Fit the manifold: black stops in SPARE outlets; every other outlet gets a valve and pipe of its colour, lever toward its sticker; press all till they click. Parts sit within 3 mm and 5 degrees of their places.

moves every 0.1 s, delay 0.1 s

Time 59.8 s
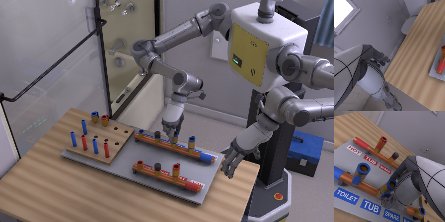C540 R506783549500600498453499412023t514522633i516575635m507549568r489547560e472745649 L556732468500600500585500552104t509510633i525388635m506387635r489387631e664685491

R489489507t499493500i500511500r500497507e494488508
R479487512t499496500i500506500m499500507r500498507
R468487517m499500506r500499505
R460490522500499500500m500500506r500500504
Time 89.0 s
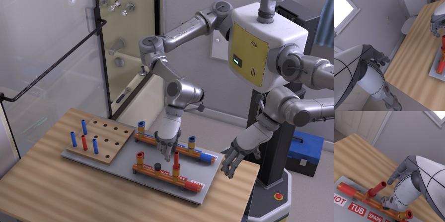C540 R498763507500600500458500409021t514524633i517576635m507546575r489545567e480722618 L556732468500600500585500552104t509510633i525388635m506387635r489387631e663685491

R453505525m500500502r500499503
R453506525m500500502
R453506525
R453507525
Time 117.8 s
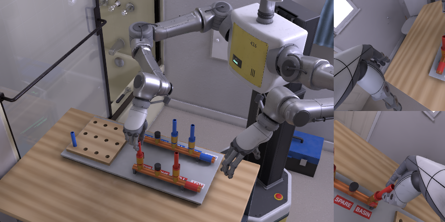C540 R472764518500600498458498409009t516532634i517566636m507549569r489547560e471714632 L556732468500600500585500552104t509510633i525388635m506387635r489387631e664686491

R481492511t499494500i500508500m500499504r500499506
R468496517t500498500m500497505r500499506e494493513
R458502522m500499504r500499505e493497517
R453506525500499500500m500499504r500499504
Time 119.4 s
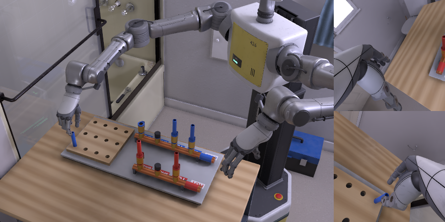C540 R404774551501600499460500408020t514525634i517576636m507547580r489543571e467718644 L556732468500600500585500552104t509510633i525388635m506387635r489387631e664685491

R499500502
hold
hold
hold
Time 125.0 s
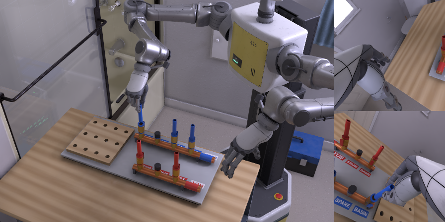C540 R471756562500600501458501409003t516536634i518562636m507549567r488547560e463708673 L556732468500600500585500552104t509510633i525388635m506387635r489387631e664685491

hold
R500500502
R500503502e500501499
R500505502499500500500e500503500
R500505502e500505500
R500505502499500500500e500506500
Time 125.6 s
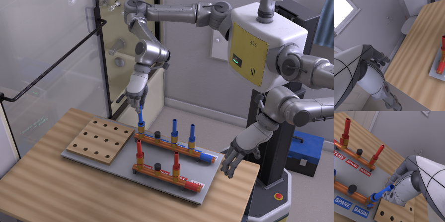C540 R471758562500600500458500409003t516536634i518562636m507549567r488547560e463709674 L556732468500600500585500552104t509510633i525388635m506387635r489387631e664684491

R501505501e500504499 Le498509497
R501505501
R500504501
R500504502
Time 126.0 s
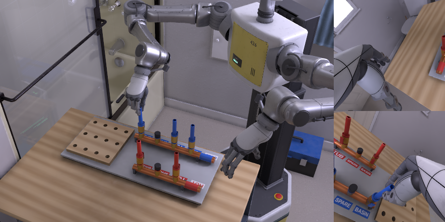C540 R471760562500600499458500409003t516536634i518562636m507549567r488547560e463710674 L556733468500600500585500552104t509510633i525388635m506387635r489387631e664685491

R500505502
R501505501
R501505501
R500505501
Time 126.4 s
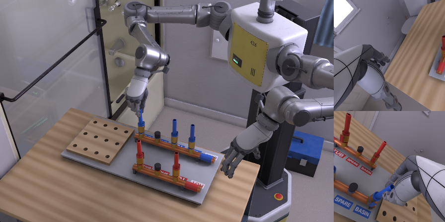C540 R471763562500600499458500409003t516536634i518562636m507549567r488547560e463712674 L556732468500600500585500552104t509510633i525388635m506387635r489387631e664685491

R500504502
R500503502
Rt503519494i502482493m500499501r500500501
Rt504523492i503478491
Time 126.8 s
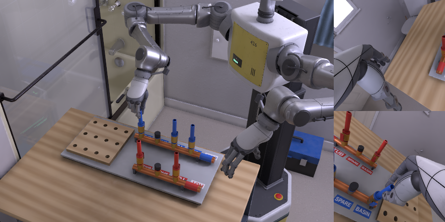C540 R471764562500600499458499409003t516536634i518562636m507549567r488547560e463713674 L556732468500600500585500552104t509510633i525388635m506387635r489387631e664685491

Rt504526490i504475489
Rt503518494i503483493
Rt501504499i501496499
R500503501t500499500i500501500m500501500r500500499
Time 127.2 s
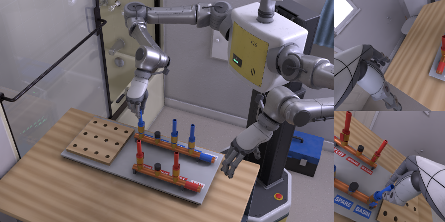C540 R471764562500600499458499409003t516536634i517562635m507548568r488547560e463713674 L556732468500600500585500552104t509510633i525388635m506387635r489387631e663686491

Ri500501500
R501501502t500499500i500501500
Ri500501500
R501495502t499497500i499504500
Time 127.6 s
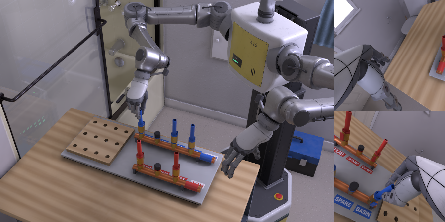C540 R471765562500600499458500409006t516534634i517564636m507549568r488547560e463713674 L556732468500600500585500552104t509510633i525388635m506387635r489387631e663686491

R500488501t499496500
R500481501t499497500m500499500r500500501
R501479502t500501500i500502500m500500502r500498505
R501480502m500499504
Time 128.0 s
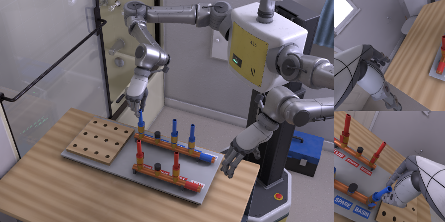C540 R471760562500600499458500409012t515530634i517568636m507549568r488546560e463709674 L556732468500600500585500552104t509510633i525388635m506387635r489387631e664685491

R500487501m499498509r501499506
R500493501m499499505r501499506
Rr500499506
Rm500500502
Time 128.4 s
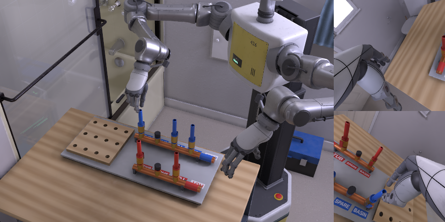C540 R471755562500600499458500409009t516533634i517569636m507547575r489545567e463707674 L556732468500600500585500552104t509510633i525388635m506387635r489387631e664685491

Rm500500502
Rm500500502r500500501
Rm500500502
Rm500500502
Rt501502500i500497500m500500504
Rt501505500i500494500
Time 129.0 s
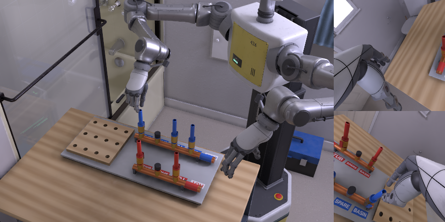C540 R471755562500600499458500409009t516533634i517569636m507547577r489544571e463707674 L556732468500600500585500552104t509510633i525388635m506387635r489387631e664685491

R500499502500499500500t501505500i500494500
Rt501505500i501494500
R500500502500499501500t501505500i501494500
Rt501504500i501494500
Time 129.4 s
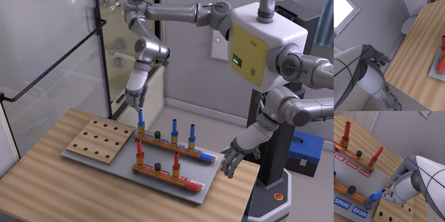C540 R471755563500600500459500409000t517538634i517562636m507547580r489544571e463707674 L556732468500600500585500552104t509510633i525388635m506387635r489387631e664685491

R501500502t501504500i501494499
R501500502t501504500
R500501502t501504500
R500505502t500503499i500497499m500500499
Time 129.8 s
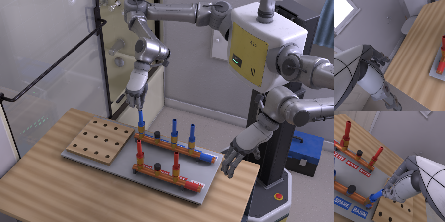C540 R471755563499600500459499409000t517542635i518556636m507547580r489544571e463707674 L556732468500600500585500552104t509510633i525388635m506387635r489387631e664685491

R501510502t501509497i501489497m500500497r500500498
R501512501t500504498i500494498m500500496r500500497
R500515502t501511496i502488496
R499519502t502519493i504480492m500500497r500500497e499508500
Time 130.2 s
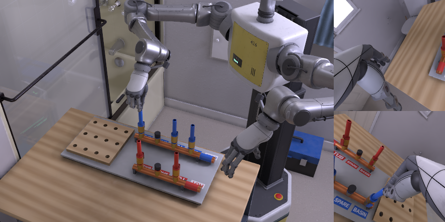C540 R471757563499600499460498409000t517543634i518555635m507547577r489544569e463709674 L556732468500600500585500552104t509510633i525388635m506387635r489387631e663685491

R499522502t502516495i503485494m500500497r500500497
R499522502t502523492i504478490m500500497r500500497
R499521501t502522492m500500497r500501497
R499514501t502522491m500500497r500501497
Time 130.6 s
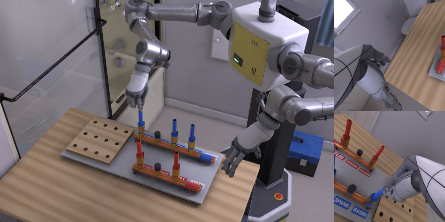C540 R471757563498600499460498409000t518544634i519555636m507547574r489544565e463708674 L557732468500600500585500552104t509510633i525388635m506387635r489387631e663687490

R499507502t502522491i503477489m500500497r500501497
R499501502t502522491m500500497r500501497
R501495502t503522491m500501497
R502491502t502522491r500501498
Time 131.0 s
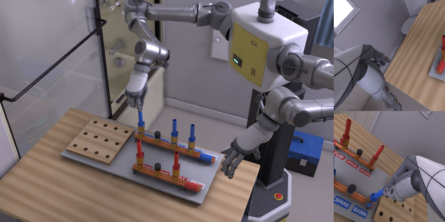C540 R470757563500600500460500409000t518544634i519554635m507547570r489545562e463707674 L556733468500600500585500552104t509510633i525388635m506387635r489387631e663687490

R505487501t502522491i503479490m500501498r500501499
R514486496t502522491
R525487490t502522491
R538492484t502522491
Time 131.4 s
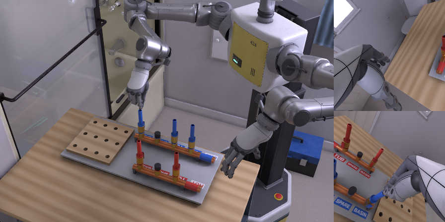C540 R473753562500600500459499409000t518545634i519555635m507548568r489546560e463705673 L556732468500600500585500552104t509510633i525388635m506387635r489387631e664685491

R547497480t502522491
R551500478t502522491e504498458
R549501479t504517493i503482492m500501499r500501499
R541505484t502508497i501491497m500501497r500501498
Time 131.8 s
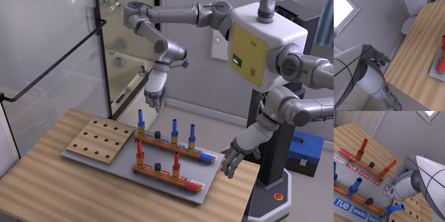C540 R492751553499600500459499409000t518545634i519555636m507548568r489546560e464704658 L556732468500600500585500552104t509510633i525388635m506387635r489387631e664685491

R528509489t501502499i501497499m500500499r500501499
R515510495i501497499m500499503r500499502
R505509500m500499505r500498504
R501510502t500502499i500501500m500499507r500498506
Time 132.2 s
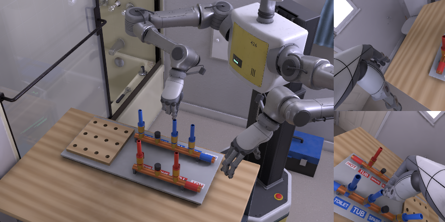C540 R505755548499600500459499409000t517542634i519554635m507548568r489547560e466707647 L556732468500600500585500552104t509510633i525388635m506387635r489387631e663686491

R500511502m500499506r500498506
R500511501m500499506r500499505
R500514501t502510497i501494498
R500518502t504520493i503482492m500500499r500500499
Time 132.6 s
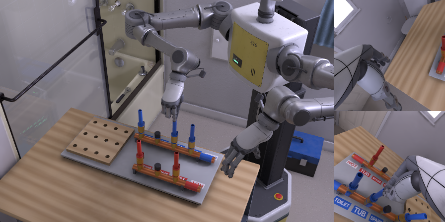C540 R505757548499600499459499409000t517542634i519554635m507547575r489544566e466709647 L556732468500600500585500552104t509510633i525388635m506387635r489387631e663686491

R499520502501500499500t505523491i504479490m500500497r500500497
R499521502
R499520502m500500497r500501497
R499513503m500500497r500501497
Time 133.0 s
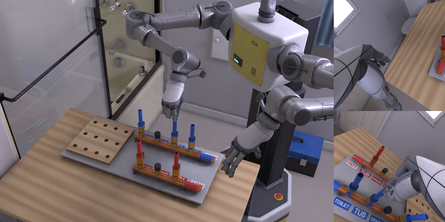C540 R505757547499600498460498409000t517543634i518554635m507547573r489544565e466710647 L556732468500600500585500552104t509510633i525388635m506387635r489387631e663686490

R499506503t504522492m500500497
R500499503m500500497r500501498
R501494503t502523492i504478490m500501498r500501498
R501491502t502523491m500501498
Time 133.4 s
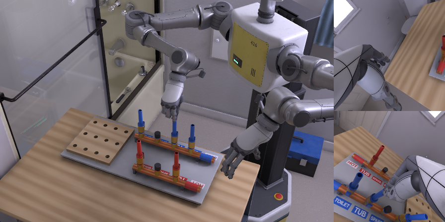C540 R505757547500600500459500409000t517544634i518554635m507547570r489545562e466709647 L556733467500600500585500552104t509510633i525388635m506387635r489387631e663687490

R503488501t502516494i503484493r500501499
R510487498t502518494i503482493m500501499e503488491
R519488493t502520492i503480491
R529493488t502522491i504478490
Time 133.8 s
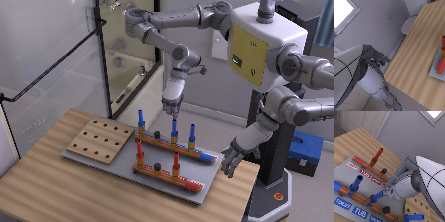C540 R507753547500600500459500409000t518544634i518555635m507548568r489547560e466706645 L556732468500600500585500552104t509510633i525388635m506387635r489387631e664685491

R535498485t502520492i504480491
R530504488t502521492i503479491
R521509493t503517493i503482493m500500499r500500499
R510510498t502508497i502491497m500501497r500501498
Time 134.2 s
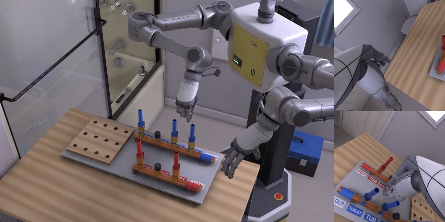C540 R521753541500600500459500409000t518545634i518555636m507549568r489547560e472705631 L556733467500600500585500552104t509510633i525388635m506387635r489387631e663686491

R503508501t500500499i500499500m500500501r500499500
R500508501t500500499i499502500m500498506r500498505
R500510501t500502499i499501500m500498509r500497508
R501511501t501505498i500498499
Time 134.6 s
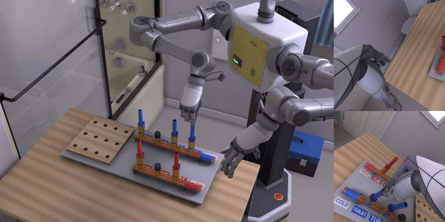C540 R522757540500600500459500409000t517542634i519555636m507548570r489545562e472708630 L556732468500600500585500552104t509510633i525388635m506387635r489387631e663685491

R501515502t502511497i501492497
R499519502t504518494i503484493m500500499r500500499
R499521502t504520493i503481492m500500497r500501497
Rt504522492i502477489
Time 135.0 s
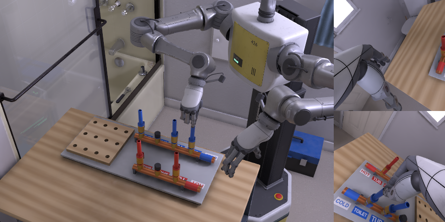C540 R522757540500600498460498409000t518544634i521555636m507547574r489544566e472709630 L556732468500600500585500552104t509510633i525388635m506387635r489387631e663686491

Ri497479490m500500497r500501497
R498514501i502476488m500500497r500501497e499504499
R498507502i504476489e499499500
R498500502t503522492m500501498r500501498e499497501
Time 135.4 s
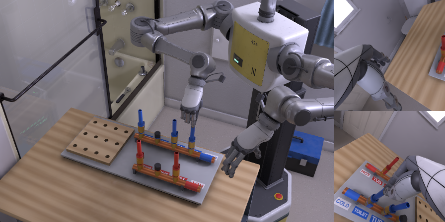C540 R523757540500600499460499408000t518545634i519555636m507547570r489546562e472709630 L556732468500600500585500552104t509510633i525388635m506387635r489387631e663687490

R499496503t502523491m500501498
R500495503t503523491
Rt502523491
Rt502522491i504479490
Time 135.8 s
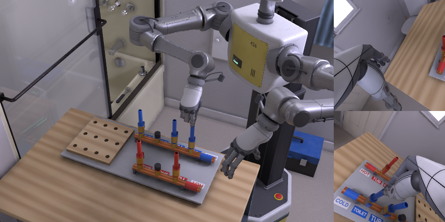C540 R522756540500600500460500409000t518545634i518555635m507548568r489547560e472707631 L556733467500600500585500552104t509510633i525388635m506387635r489387631e663686491

Rt502522492i504479491
Rt502521492
R501499501t502522491
R500496501t501513495i502487495m500500501r500500501
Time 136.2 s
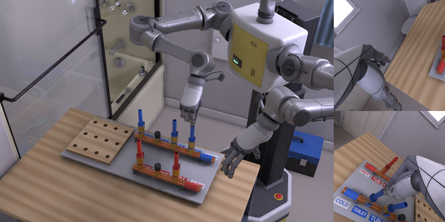C540 R522756540500600500459500409000t518545635i518555636m507548568r489547560e472707631 L556732468500600500585500552104t509510633i525388635m506387635r489387631e663686491

R499493499t502508497i502492497r500500501
R496490492t501505498i501495498m500501500r500500499
R492489482t501503499i501496499m500500502r500499501
R487491471m500499503r500499502
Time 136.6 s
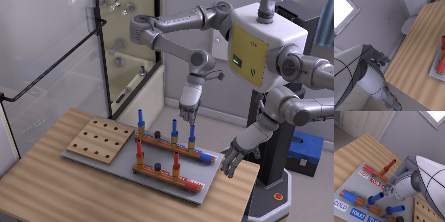C540 R520752536500600500459500409000t518545634i518557636m507549568r489546561e473704629 L556732468500600500585500552104t509510633i525388635m506387635r489387631e663686491

R483495462t501503498m500499504r500499504
R481498458m500499503r500499503
R480499457e514500476
R480499458m500500501e516498475
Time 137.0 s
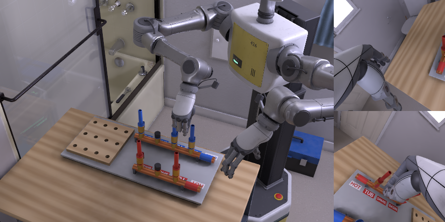C540 R513751520500600501460501409000t517544634i518556636m507547572r489545564e477704622 L556732468500600500585500552104t509510633i525388635m506387635r489387631e663686491

R482501462t501504499m500500501r500500501
R487506472i501497499
R492509483
R496509493t501504499
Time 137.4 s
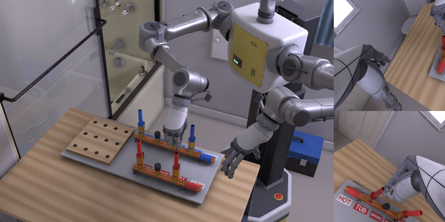C540 R507753505500600501460501409000t517543634i519555636m507547573r489545565e483704613 L556732468500600500585500552104t509510633i525388635m506387635r489387631e663686491

R499507499t501503498i500499499
R500508502t501503499m500500501
R500510502i499500500m500500502r500499501
R500511501t501505499i500500499m500500501
